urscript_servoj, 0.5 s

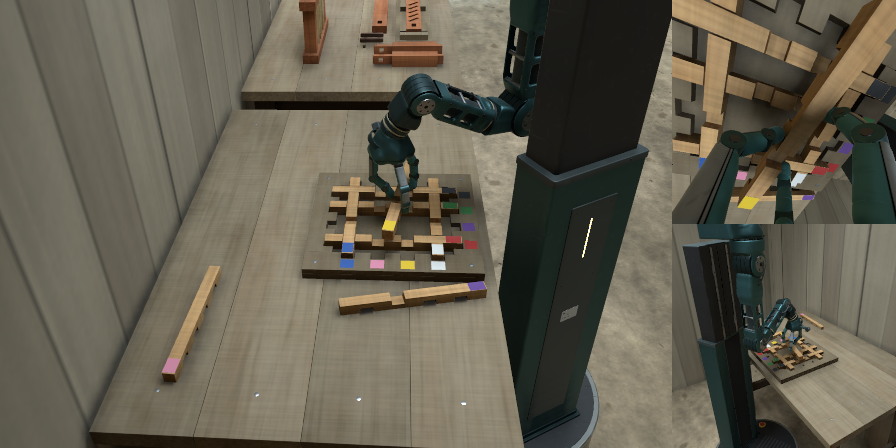R joints -87 -7 126 -19 -90 -147, 121 274 74, -8 -8 -99, -65 -75 11, 62, tips 0 -8 150, 48 28 156, -48 28 156. Torso joints 761. Base. Camera -916 896 890, 73 -33 -60, -44 -90 -4
servoj([-1.5151, -0.1265, 2.1906, -0.3396, -1.5738, -2.5661])
rq_move(147)
set_thumb([0.000, -0.008, 0.150])
set_index([0.048, 0.028, 0.156])
set_middle([-0.048, 0.028, 0.156])
set_torso([0.761])
set_base([0.000, 0.000, 0.0000])

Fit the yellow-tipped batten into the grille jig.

servoj([-1.5317, -0.1661, 2.1769, -0.2586, -1.5081, -2.6844])
rq_move(172)
set_thumb([0.000, -0.002, 0.146])
set_index([0.042, 0.025, 0.156])
set_middle([-0.042, 0.024, 0.156])
set_base([0.000, 0.000, -0.0002])
